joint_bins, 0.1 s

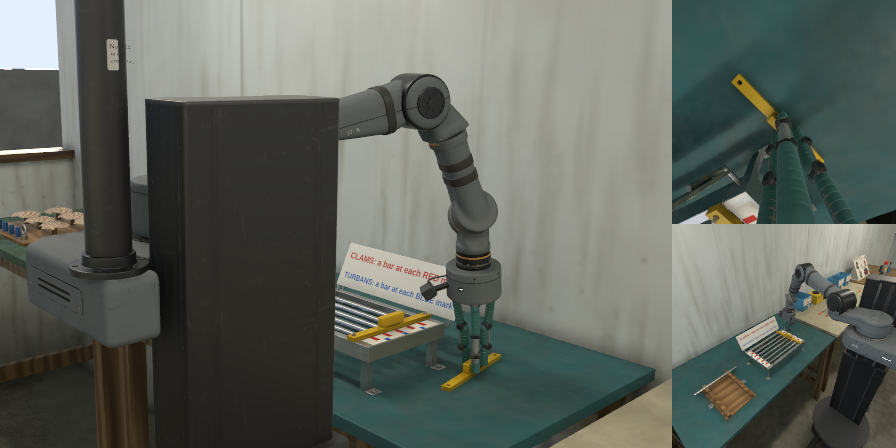R joints 80 26 69 87 8 19 -44, -21 -591 26, 2 -15 -99, -98 -18 0, 22. Torso joints 869. Base. Camera -871 575 580, 71 -67 -20, -68 -73 2

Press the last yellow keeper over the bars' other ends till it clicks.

127 129 124 131 128 128 128 25 128 128 128 128
